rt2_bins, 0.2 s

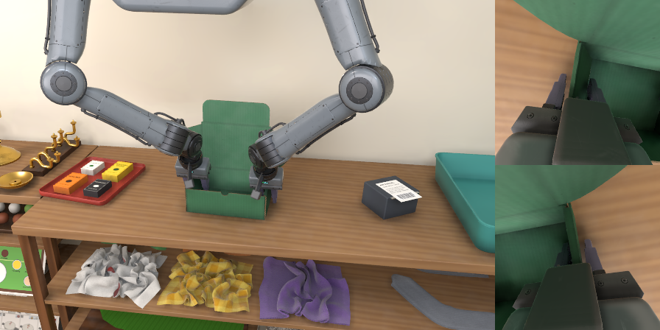R 186 -172 884, 43 -3 -90, 1 -100 4, 29. L 183 51 898, 44 1 -90, 1 -100 -1, 43. Base. Camera -966 -308 1544, 89 16 -43, 18 -98 1

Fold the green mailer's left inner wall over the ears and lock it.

0 128 128 128 128 128 128 178 129 131 126 134 126 127 248 128 128 128
